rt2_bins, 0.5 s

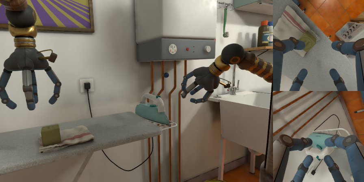R 421 -39 1022, 75 9 -66, -20 97 -9, 50, tips 0 -35 179, 35 0 179, 0 35 179, -35 0 178. L 443 651 1069, -1 0 -100, -100 1 1, 94, tips 0 57 179, 57 0 179, 0 -57 179, -57 0 179. Camera -235 591 1181, 88 -44 -15, -45 -89 -4

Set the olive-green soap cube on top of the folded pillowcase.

1 128 128 128 128 128 128 190 128 128 128 128 128 128 128 128 128 128 128 128 128 128 128 128 128 128 132 128 128 128 128 128 128 128 128 128 128 128 128
